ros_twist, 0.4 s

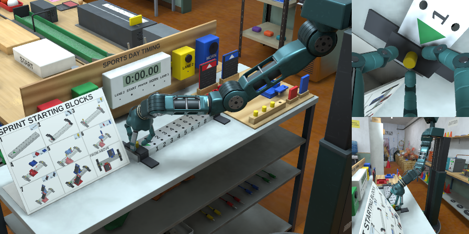R 477 480 59, 21 5 -98, -97 -9 -21, 40, tips 0 -28 152, 24 14 152, -25 14 152. Base. Camera -809 1355 1132, 65 -54 -53, -64 -77 0

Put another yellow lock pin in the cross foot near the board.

twist: {linear: {x: -0.006, y: -0.069, z: 0.072}, angular: {x: 0.02, y: -0.01, z: -0.02}}
gripper: {position: 0.037}
thumb: {thumb_x: 0.000, thumb_y: 0.006, thumb_z: 0.000}
index: {index_x: -0.004, index_y: -0.003, index_z: 0.001}
middle: {middle_x: 0.007, middle_y: -0.005, middle_z: 0.000}
cmd_vel: {linear: {x: 0.000, y: 0.000}, angular: {z: 0.000}}
